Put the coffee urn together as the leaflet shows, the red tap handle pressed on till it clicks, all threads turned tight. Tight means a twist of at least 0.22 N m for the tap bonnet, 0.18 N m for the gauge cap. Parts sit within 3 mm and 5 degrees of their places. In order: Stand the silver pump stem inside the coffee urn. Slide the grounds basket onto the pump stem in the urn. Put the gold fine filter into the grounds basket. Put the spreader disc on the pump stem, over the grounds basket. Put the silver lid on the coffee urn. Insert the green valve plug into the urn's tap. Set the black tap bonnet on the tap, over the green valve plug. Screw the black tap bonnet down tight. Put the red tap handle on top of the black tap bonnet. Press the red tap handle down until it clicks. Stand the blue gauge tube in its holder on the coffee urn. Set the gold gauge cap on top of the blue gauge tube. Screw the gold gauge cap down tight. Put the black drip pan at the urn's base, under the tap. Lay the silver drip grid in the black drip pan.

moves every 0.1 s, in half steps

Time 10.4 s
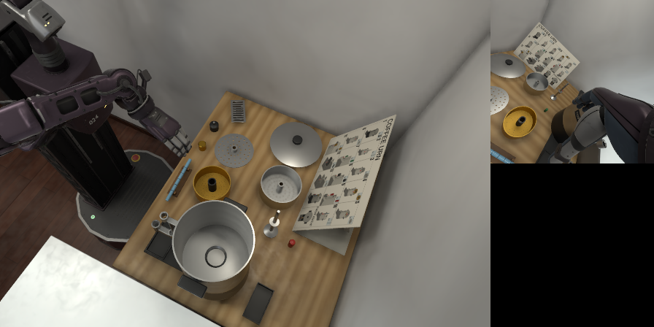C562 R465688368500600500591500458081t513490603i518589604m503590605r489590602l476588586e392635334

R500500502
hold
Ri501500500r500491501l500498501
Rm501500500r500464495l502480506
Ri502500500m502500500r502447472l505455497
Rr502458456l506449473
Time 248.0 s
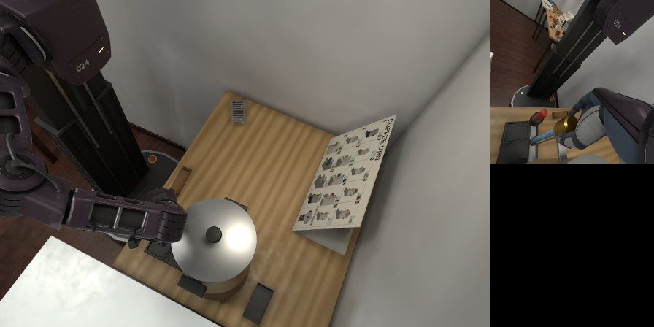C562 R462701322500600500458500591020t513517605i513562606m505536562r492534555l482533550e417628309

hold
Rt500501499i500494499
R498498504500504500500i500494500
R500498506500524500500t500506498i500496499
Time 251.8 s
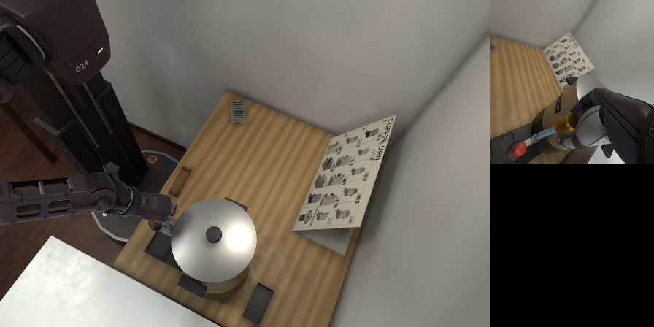C562 R462701322499600500599501517022t513515605i512563606m505536561r491534552l482533548e384625302

R502498500500440498500r500500502l500500501e506510500
R500500504500442500500r500500502e496542496
R498500504500432500500l501500501e502554496
R496500506500412500500l501500501
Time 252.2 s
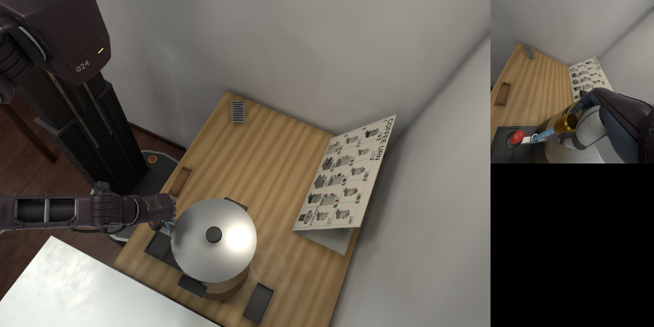C562 R463701322500600499583501556022t513515605i512564606m505536562r491534555l482533549e385631301

R498498506500396500500
R500498508500388500500
R500498506500386500500e589508512
R498500504500384500500e597494518
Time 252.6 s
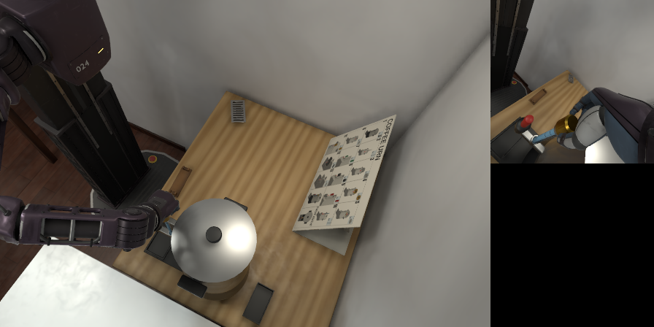C562 R463701322500600500523500597022t513515605i512564606m505536562r491534556l482533550e398636303

R498500504500392500500e600476524
R498500502498410500500
R498494500498438500500
R496500500498468502500e543462519
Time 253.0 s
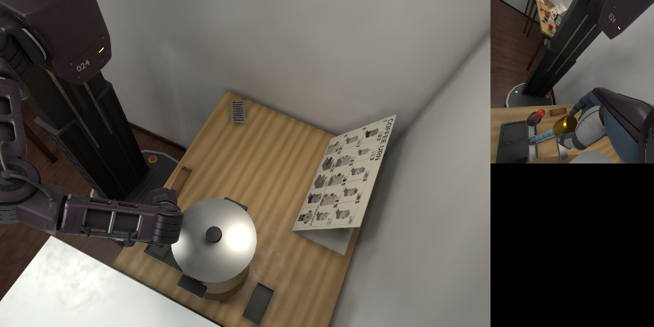C562 R463701323501600500462500593022t513515605i512564606m505536562r491534556l482533550e414631307

hold
hold
hold
hold
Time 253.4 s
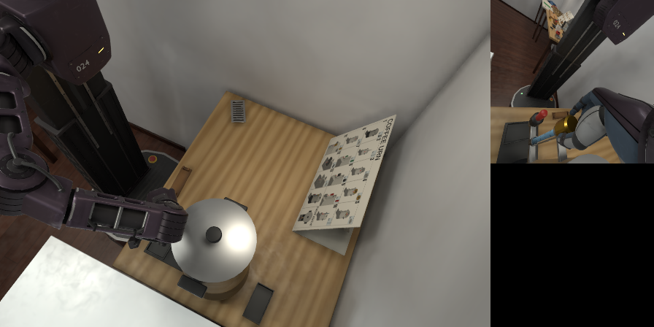C562 R462701322500600500458500591022t513515605i512564606m505536562r491534556l482533550e417628309

Rt499505500i500495500
Rt499506500i500494500
Rt500506500i500494500
R498498504500504500500t500501500i500494500
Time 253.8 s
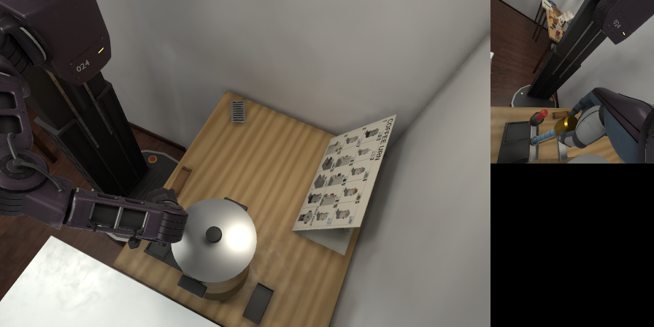C562 R462701322500600500458500591016t513518605i512558606m505536562r491534556l482533550e417628309

R498498506500524500500t500500499i500494500
R500498506500550498500t500507499i500495499
R500500502500580498500t501517496i501490496m500500498r500500498l500500499e432508474
R500500502500600500500t503523494i503484494m500500497l500500498e406524470
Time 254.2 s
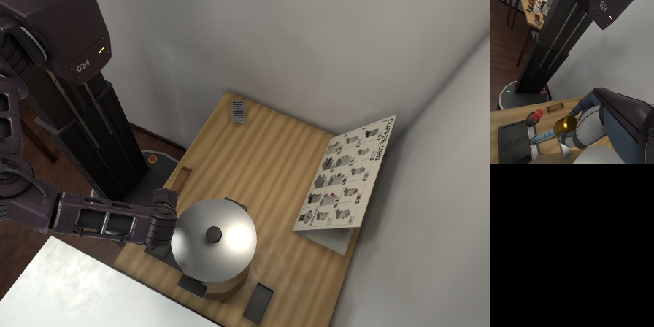C562 R463701323500600500488501599015t511519605i512556606m505536562r491534555l482533550e410628306

R500498502500610500500t504523494i503482494r500500497
R500498502500612500500t504522493i503481493m500500497l501500498
R500498502500612498500t504521494i503480493r500500498l501501498
R500498502500608498500m500500497r500500498e428484495
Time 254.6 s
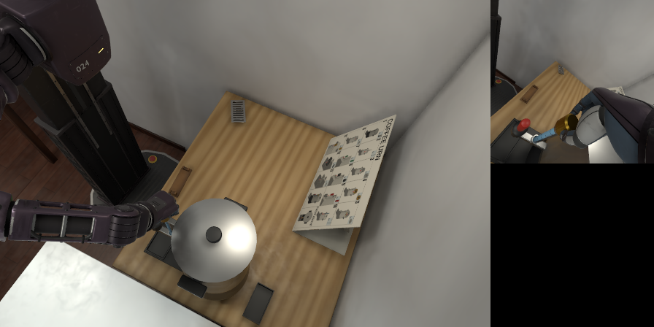C562 R463701322499600499552501585013t511521605i512557605m506536558r491534553l482533547e392629302

R500498502500590498500
R500498500500572498500t504520494m500500497r500500498l500500498
R498498500500560500500e494464504
R498498502500556500500t503518495i503481494m500500498r500500498l500500498e484492501
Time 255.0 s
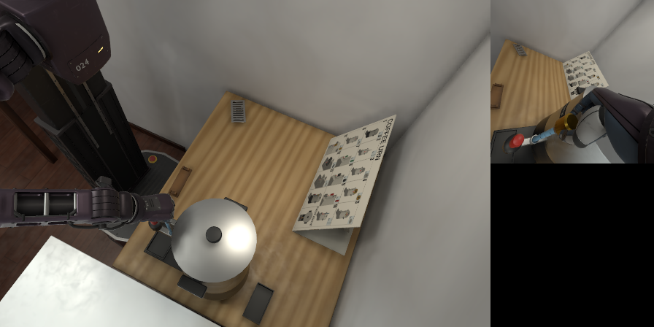C562 R463701322500600500593500537013t512521605i512557605m506536554r492534550l482534545e386624302

R498498504500562500500t503520494i503480493m500501499r500501498e474532498
R498498502500572500500m500501499r500501498l500501499
R498498500498582500500m500501499l500501499
R498498500498594500500r500501499
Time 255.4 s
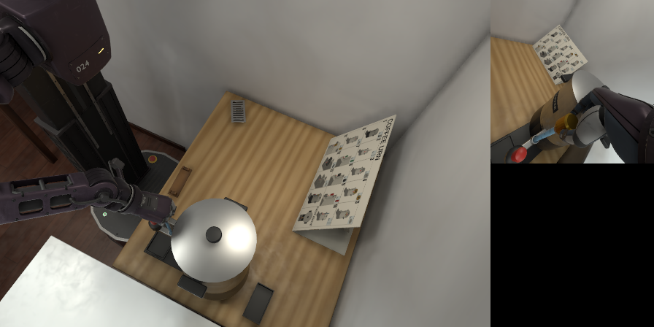C562 R463701322500600500600500490013t513522605i512558605m506537553r492535548l482535543e383630301

R498498500498602500500
R498498498498594498500
R498496500498572498500e550508503
R498496500498542500500t501513496i503484495r500501499
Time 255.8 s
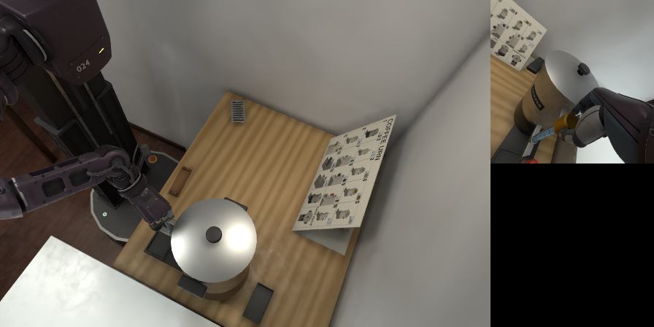C562 R463701322501600500576499434013t514521605i512557605m506538553r492535548l482535543e391635302

Rt499508498i502489497
R498498500500504500500t499510497i502488497
Rt499510498i501490498
Rt499512497i501488497
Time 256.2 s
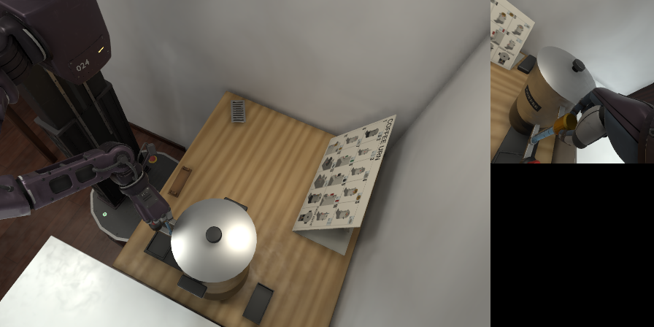C562 R463701322501600500570499429015t514520605i513557605m506538553r492536547l482535543e393635302

Rt500506499i501494499
Rt501500500i500500499
R498498502500486502500t500498500i500502500
R498498504500464502500t500496500i500504500
R498500504500434500500t499495500i500505500m500499502r500500501l500500501
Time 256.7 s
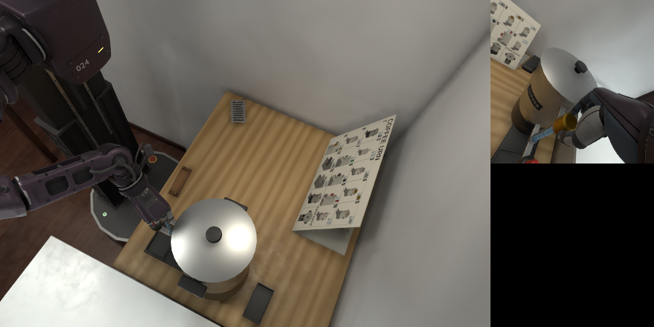C562 R463701322500600500577500437018t514518605i513560605m506538553r492536547l482535543e391634302

R498500504500408500500t499497500m500499506r500500503l501498502
R498500504500402500500t499499500m500499507r500499504l500498505
R502498506500410500500r500498506l500499503
R502498506502422500500t499501500m500500504l500500502e506450504
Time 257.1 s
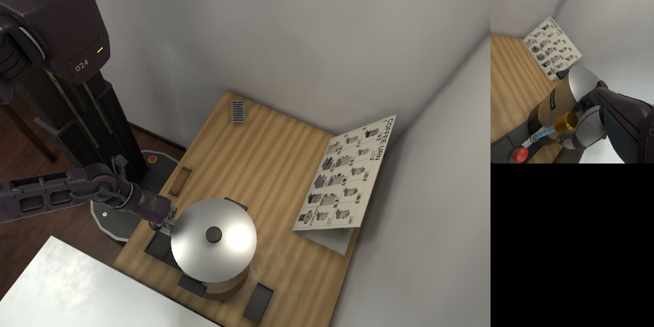C562 R462701322499600500599500487022t514515605i513563605m506536559r492535551l482533546e382631301

R502498504500428500500r500499503l500500501
R502496500498436498500l500500501e512476501
R502498502500440498500r500500501l500500501e500520498
R498500502500440500500l500500501e496546496
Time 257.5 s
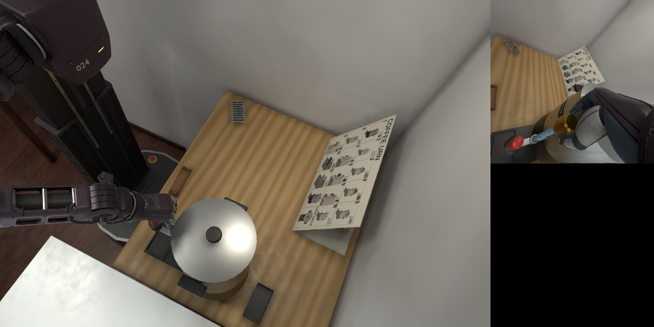C562 R463701322500600499592500538022t513516605i513563605m506536562r492534555l482533548e385626301

R498500504500424500500r500500501l501500502
R498500504500404500500
R500500508502392500500
R500498508500386500500
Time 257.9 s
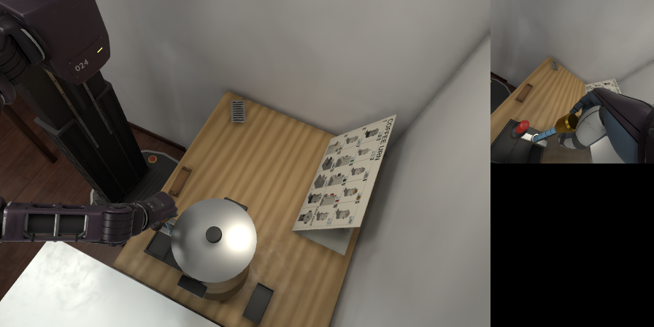C562 R463702322500600500554500584022t513516605i513563605m506536562r492534556l482533550e391635302

R500498506500386500500e591508514
R498500504500386500500e595492520
R498498502500398500500e596472524
R496498502498418500500
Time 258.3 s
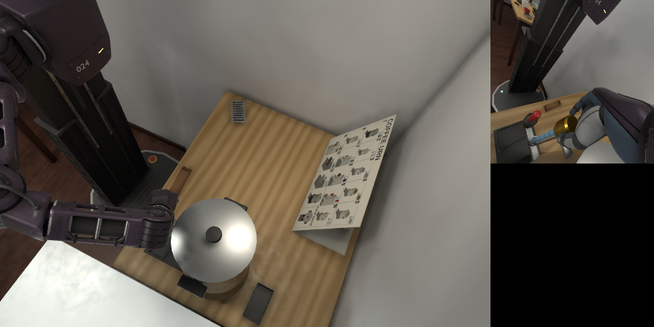C562 R463702323500600501480499598022t513516605i513563605m506536562r492534556l483533550e409634305

R498496500498448500500
R496500502498474500500e535466516
hold
R498498502498500500500
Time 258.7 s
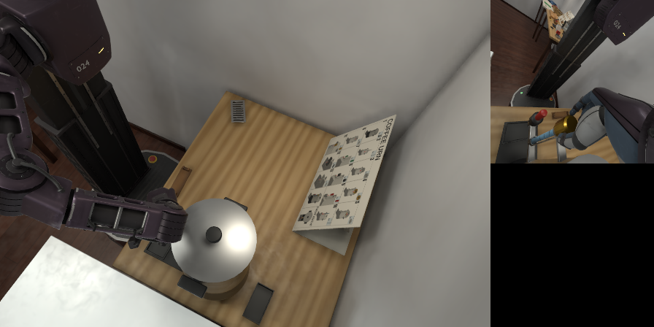C562 R462701323501600500457500590022t513515605i513563605m506536562r492534556l483533550e417628309

hold
Rt500506500i500495500
hold
Rt500501500i500495500
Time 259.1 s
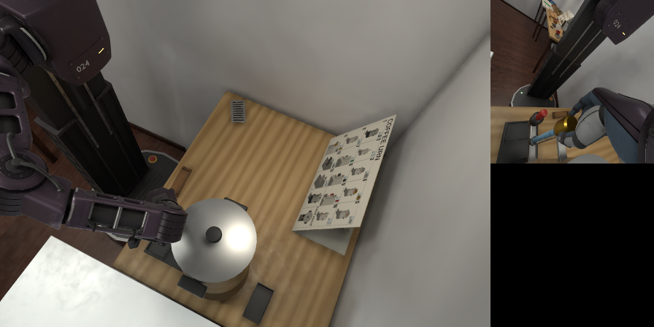C562 R462701322501600500458500591019t513517605i513561605m506536562r492534556l483533550e417628309

Ri500495500
R498500504500506500500i500495500
R500500504500526500500i500495500
R500500504500552500500t500506499i500497499
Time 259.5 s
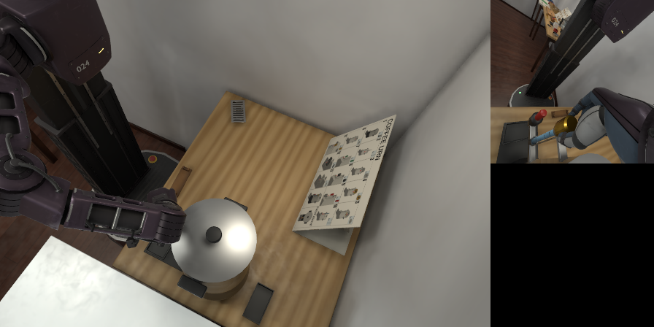C562 R462701323500600500464500593017t513516605i513556606m506536562r492534556l483533550e416628308

R500500502500582500500t501512498i501493498m500500499r500500498l500500499e426514473
R500500502500602500500i501492498m500500497l500500498e404522470
R500498500500612500500t502512498i501491498r500500497
R500498502500614498500t503512497i502488496m500500497l500500498
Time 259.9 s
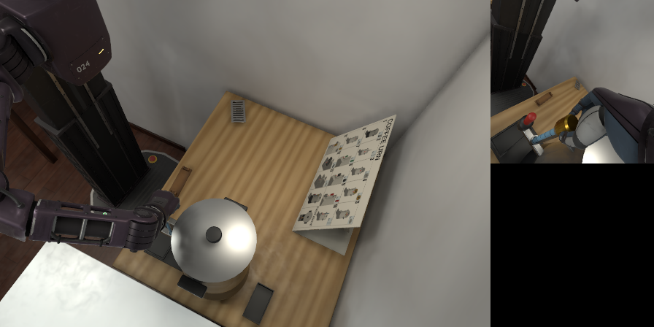C562 R463702322500600499527501596014t511519605i513556606m506536559r492534553l482533548e400631303

R500498502500612498500t503513497i502486496m500500497r500500498l501500498e413492489
R500498500500608500500t503516496i502482494r500500498
R500498500500590500500t504518495i503481493m500500497r500500498l500500498
R498498500500570498500i503479493r500500498l500500498
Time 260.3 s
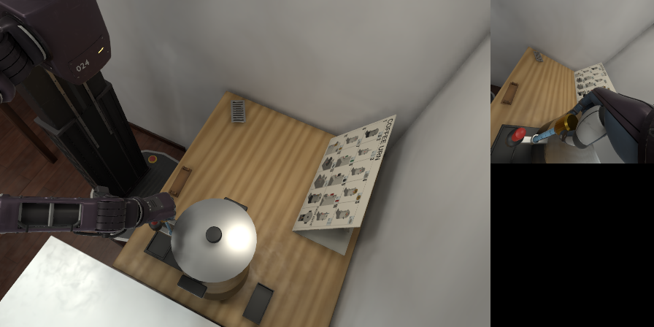C562 R463702322499600500584501554013t512521604i513557605m506537556r492534551l483533546e387627302

R498498502500558498500m500500498r500500498e488472503
R496498504500556500500i501480493m500501498r500500498l500501498e480502499
R496498504500564500500e468536496
R498498500498574500500
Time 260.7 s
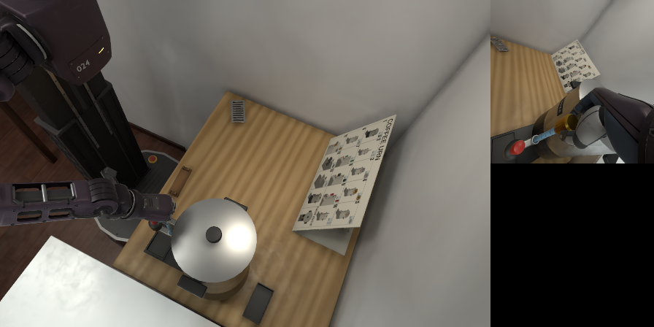C562 R463702322499600501599500517014t512521604i512557605m506537553r492534549l482534544e384626301

R498498498498584500500r499501499l500501499
R498498500498596500500
R498498500498602498500
R496498500498592498500
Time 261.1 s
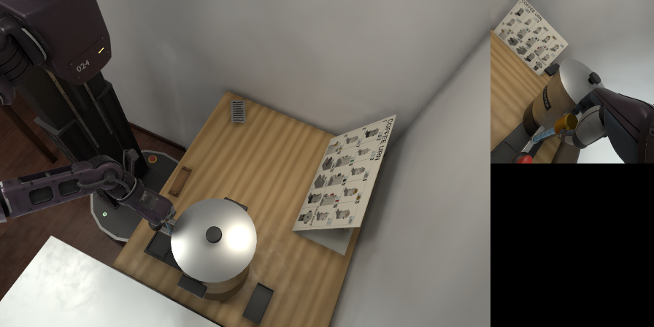C562 R463702322500600501589500455014t514521604i512557605m506538553r491535548l482535543e386634301

R496496500498570500500t501517495m500500499r500501499e550506503
R496496500498540500500
hold
hold
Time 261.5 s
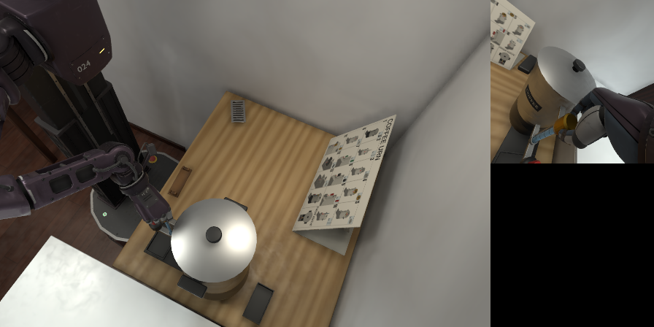C562 R463701322501600500570500429014t514521604i512557605m506538552r491535547l482535543e393635302

R496498502500500500500
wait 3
Rt499517495i504479493r500501500
Rt499510498i502488497
Rt500501500i500499500r500499500
R498498502498488502500t500498500i499502500r500499500
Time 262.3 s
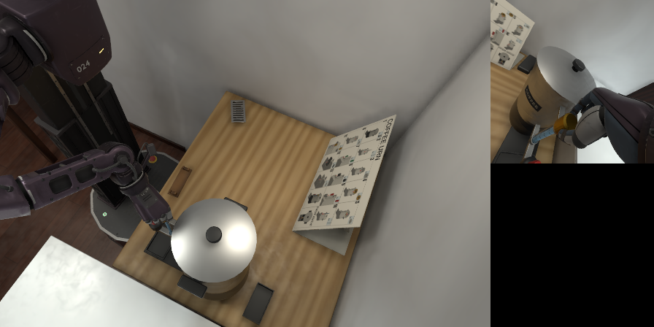C562 R463701322501600500570500429015t515520605i513558606m506537552r492536547l482535543e393635302

R498498502498466502500t500496500i499504500
R498500502500438500500t499495500i500505500m500500502r500500501l500500501
R498500504500410500500m500499505r500500503l500499503
R500500504500400500500t499499500m500500506r500499503
